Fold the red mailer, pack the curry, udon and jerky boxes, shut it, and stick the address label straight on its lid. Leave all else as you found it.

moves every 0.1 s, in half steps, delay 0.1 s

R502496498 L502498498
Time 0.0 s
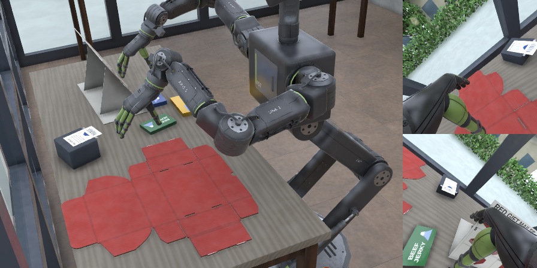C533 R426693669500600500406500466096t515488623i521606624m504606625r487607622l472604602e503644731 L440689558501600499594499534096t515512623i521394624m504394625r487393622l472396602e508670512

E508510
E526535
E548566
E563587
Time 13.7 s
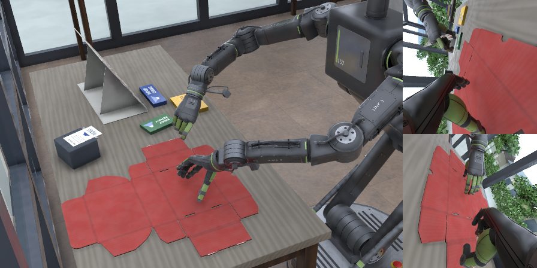C533 R468727605464593495482488402029t516517607i516578608m506544574r490540566l479539560e531679693 L477737544447583483535504406096t515512623i521394624m504394625r487393622l472396602e582686520

R503498499
hold
L504494500
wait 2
L502496501
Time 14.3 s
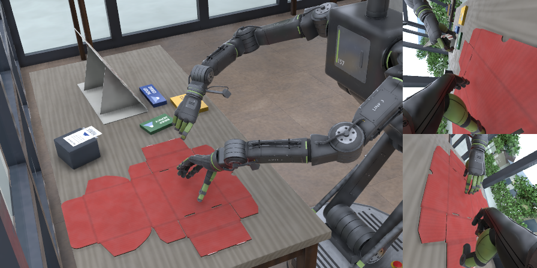C533 R469727605464593495482488402029t516517607i516578608m506544574r490540566l479539560e531679693 L477737543447583483535503406096t515512623i521394624m504394625r487393622l472396602e582686520

hold
L502500501
L503510497499500502500
L501522496
L502528494
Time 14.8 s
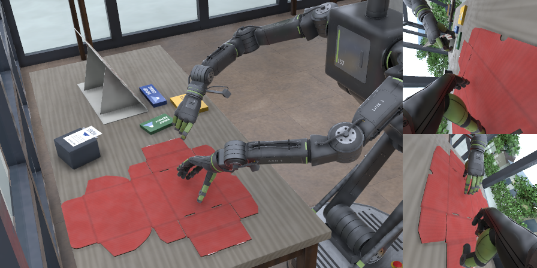C533 R469727605464593495482488402029t516517607i516578608m506544574r490540566l479539560e531679693 L477738543446583483535503406096t515512623i521394624m504394625r487393622l472396602e582687520

L501528496
L501520496
L503514499
L505518498
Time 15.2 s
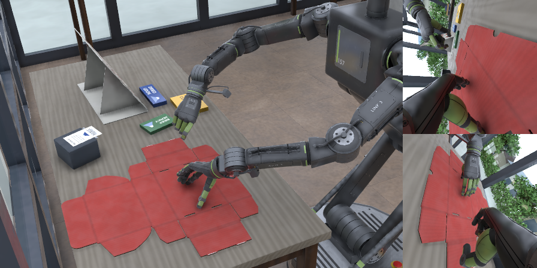C533 R469727605464593495482488402029t516517607i516578608m506544574r490540566l479539560e531679693 L477743543446582483535503406096t513514622i521394624m504394625r487393622l472396602e582689523

L503518497500500500500
Lt504497501
Li502500500
L504518495t505496502i503500500
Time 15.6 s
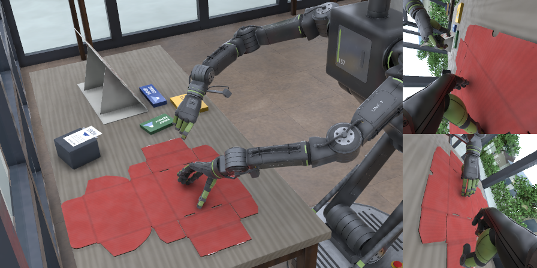C533 R469727605464593495482488402029t516517607i516578608m506544574r490540566l479539560e531679692 L477743543445582482535503406096t512514622i519394624m504394625r487393622l472396602e582689523

L504518495t506496502
Lt506495502
L508520497t507495502i504501501
L516522502501500496500
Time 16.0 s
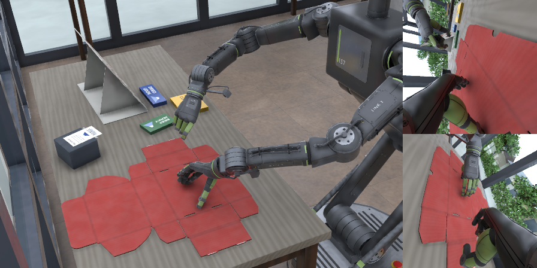C533 R469727605464593495482488402029t516517607i516578608m506544574r490540566l479539560e531679692 L477743543445582482535503406096t512514622i520393624m504394625r487393622l472396602e582689523

L531522508503500493500t508494502
L551522518504502489500t510494503
L566522524503502486500t513494503
L570522525503502486500t515495503i506502501
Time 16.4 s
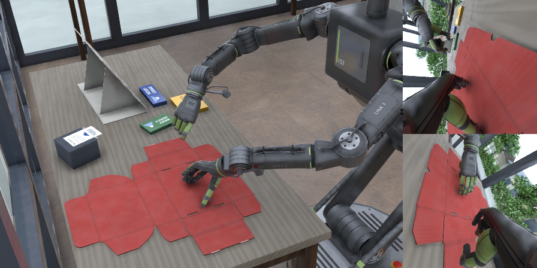C533 R468727605464593495482488402029t516517607i516578608m506544574r490540566l479539560e531679692 L482743545448584483536504407096t508512622i518393624m504394625r487393622l472396602e585690519

L570524525504502484500t517495502
L568526523504500484500t517496502i507503501
L568528523504500484500t519495502
L570530524507502483500t520495502i508502501
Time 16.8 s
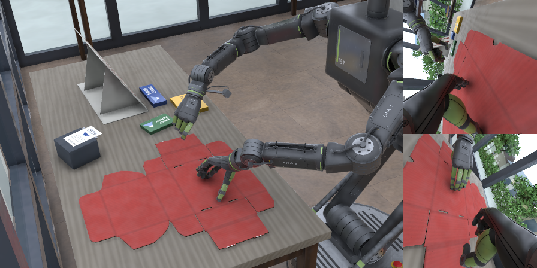C533 R469727605464593495482488402029t516517607i516578608m506544574r490540566l479539560e531679693 L494743550453587485536503407096t509513622i519394624m504394625r487393622l472396602e592691512

L572530524507502483500t520494502
L574532525505500483500t520493502
L572532524505500483500t521493502i507501500
L571532526505500483500t521493502
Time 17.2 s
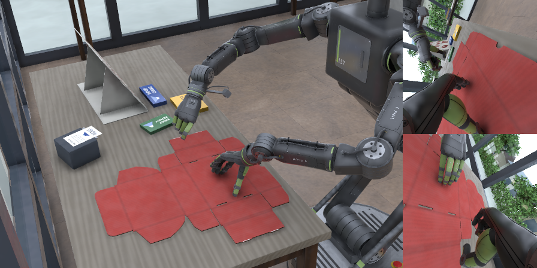C533 R469727605464593495482488402029t516517607i516578608m506544574r490540566l479539560e531679692 L506743555460591487536503407096t511513622i521395624m504394625r487393622l472396602e598691507

L571530526507500483500t521492502
L574530525507500483500t522492502i507500500
L568530523505500483500t522491502
L558530517503500486500t521490502
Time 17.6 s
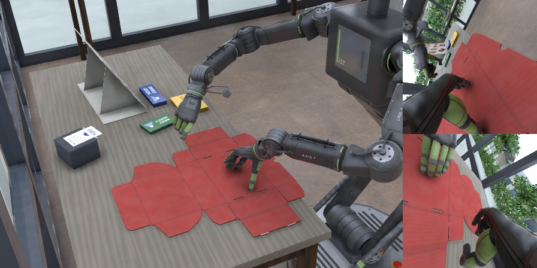C533 R469727605464593495482488402029t516517607i516578608m506544574r490540566l479539560e531679692 L519743561468594490536502407096t514514622i522395625m504394625r487393622l472396602e604692503

L544530513504500489500i505499500
Lt518489502
Li504499500
L518532503
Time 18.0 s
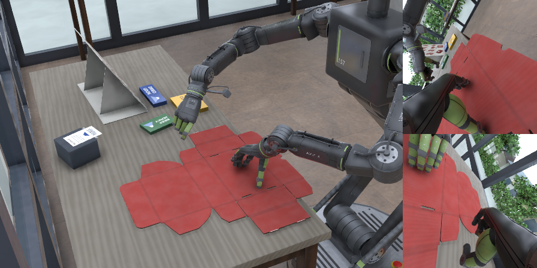C533 R469727605464593495482488402029t516517607i516578608m506544574r490540566l479539560e531679692 L522743562470595490536502407096t516514622i523394624m504394625r487393622l472396602e605692502

L518532503i503500500
Lt517489502
Lt516490502i503501500
L516534502i503501500
Lt515491502
L516536502t514491502i503502501
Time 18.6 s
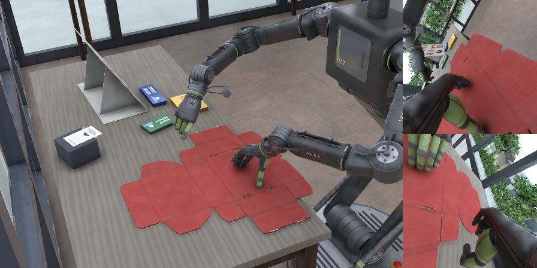C533 R469727605464593495482488402029t516517607i516578608m506544574r490540566l479539560e531679692 L523743562470595490536502407096t515513622i522393623m504394625r487393622l472396602e605692502

Lt514492502i503503502
Lt513492502i503502501
Lt513492502
Lt512493502
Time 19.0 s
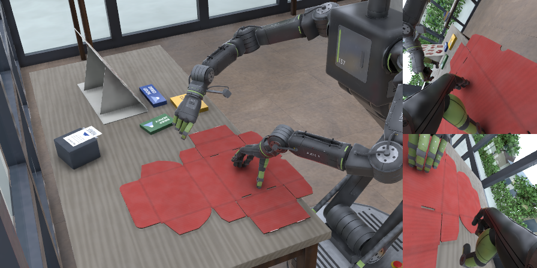C533 R469727605464593495482488402029t516517607i516578608m506544574r490540566l479539560e531679692 L523743563470595491536502407096t513515622i521395624m504394625r487393622l472396602e605692503

Lt511493502
hold
Lt510493501
Lt510494501
Li504500500
R499510497 Lt505494501
R494538493500498500500 Lt504494501
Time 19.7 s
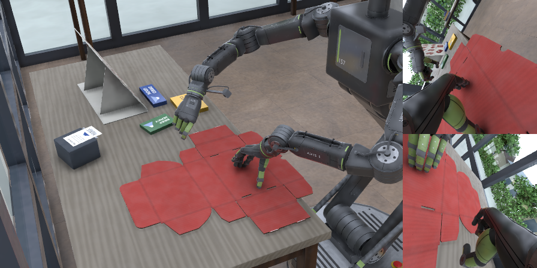C533 R469727605464593495482488402029t516517607i516578608m506544574r490540566l479539560e531679692 L523743563471595490536502407096t512514621i521394624m504394625r487393622l472396602e605692503

R493562491 Lt507494502
R495570491 Lt503494501i505501500
R498558493502498501500 Lt507494502
R500530496 Lt508493502
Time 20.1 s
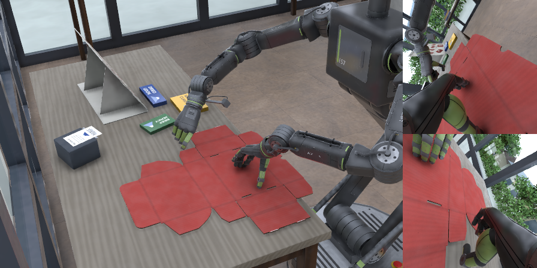C533 R467738603464593495483488402029t516517607i516578608m506544574r490540566l479539560e532684688 L523743563471595490537502407096t511515621i520395624m504394625r487393622l472396602e606692503

R501508498
Li506500500
hold
hold
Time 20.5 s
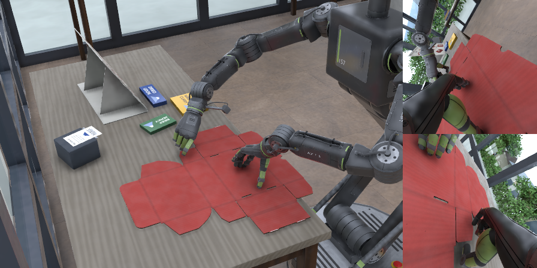C533 R468742603464593495484489402029t516517607i516578608m506544574r490540566l479539560e532686687 L523743563471595490537502407096t511515621i521395624m504393625r487393622l472396602e606692502

Lt508493502
R496500499
Li506500500
hold
Lt508493502
hold
Lt509493502
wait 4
Li506499499
R501502498 Li506499499
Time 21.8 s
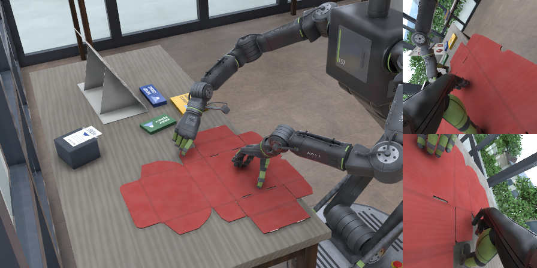C533 R467742603464593495484489402029t516517607i516578608m506544574r490540566l479539560e532686687 L523743563471595490537502407096t512514621i521394624m504393625r487393622l472396602e605692502

R503510497498502499500
R503514497 Li506498499
R503510499
Li506498499
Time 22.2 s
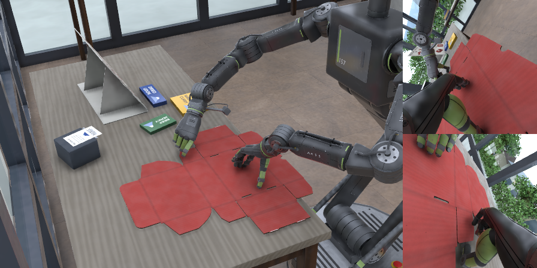C533 R467743602464593494483488402029t515517607i516578608m506544574r490540566l479539560e532687687 L523743562471595490537502407096t512514621i521394624m504393625r487393622l472396602e605692503

R500508500 Li506497498
R501506498t502499500 Lt509494502
R503506493
R506506485
R508506484 Li506496498
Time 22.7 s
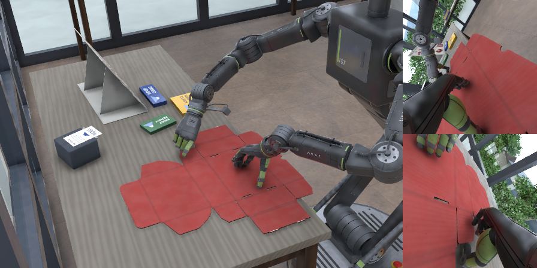C533 R468743602464593495483488402029t515517607i516578608m506544574r490540566l479539560e532687686 L523743563471595490537502407096t512514621i521394624m504394625r487393622l472396602e605692503

R508506486
R508504486t503500500
hold
Rt505501500 Li506495497
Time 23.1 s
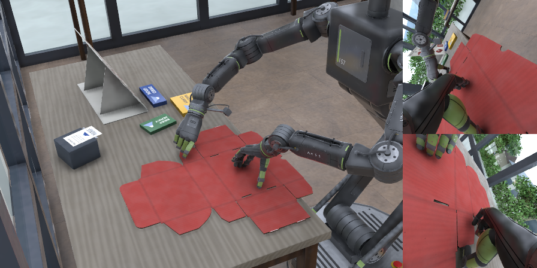C533 R468743601464593495483488402031t513515607i516578608m506544574r490540566l479539560e532687685 L523743563471595490537501407096t512514621i521394624m504394625r487393622l472396602e605692502

Rt505502499
Rt506502499
Rt506503499 Li506494497
Rt506503499
R506504490t506503499 Li506494497
R508502490t507503499 Li506494497
R508498490 Li506494497
R508490490t507503498 Li506494497
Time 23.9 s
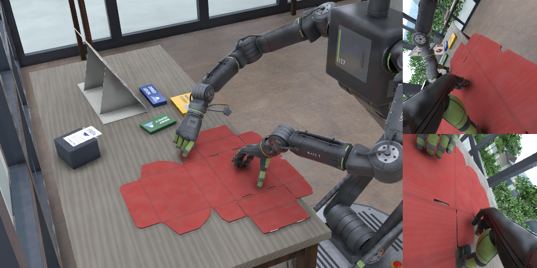C533 R468743601464593495483488402030t515516607i516578608m506544574r490540566l479539560e532687686 L523743562471595490537501407096t512514621i521393624m504393625r487393622l472396602e605692502

R509480488 Li506494497
R508472484
R510468480
R512464475t505503497
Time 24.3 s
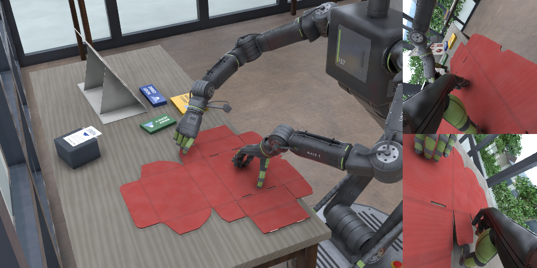C533 R468740601464593495483489402030t517516608i516578608m506544574r490540566l479539560e532686687 L523743562471595490537501407096t512514622i521393624m504393625r487393622l472396602e606692502

R515460467
R518458460 Li506493496
R520460450t504503498
R523468442t504502498 Lm500501501
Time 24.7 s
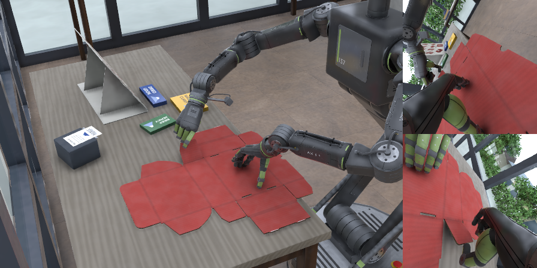C533 R470730597464593495483488402028t517517606i516578608m506544574r490540566l479539560e530683686 L523743562471595490537501407096t512514621i522392623m504393625r487393622l472396602e606692502

R516474459 Li505494497
R498478495
R490482526494488498500t502498500 Lm501501500
R499490536483468495500t498497501 Li503496498
